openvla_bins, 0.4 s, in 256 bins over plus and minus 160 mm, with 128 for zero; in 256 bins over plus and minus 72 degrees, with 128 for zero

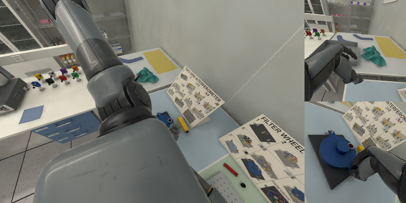R 131 219 717, -2 61 79, 57 -64 51, 13, tips 17 32 123, 25 61 123, 6 61 124, -13 41 58. L -111 -138 779, 46 11 88, 69 58 -43, 37, tips 17 -9 124, 27 -83 125, 6 -44 75, -13 -40 66. Base. Head 66 53. Camera 760, 0 -61 -79

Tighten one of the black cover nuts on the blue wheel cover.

128 128 128 128 139 142 0 128 130 127 127 126 128 128 127 127 128 129 127 128 128 128 128 128 128 100 128 128 128 128 128 128 128 128 128 128 128 128 128 128 128 128 128
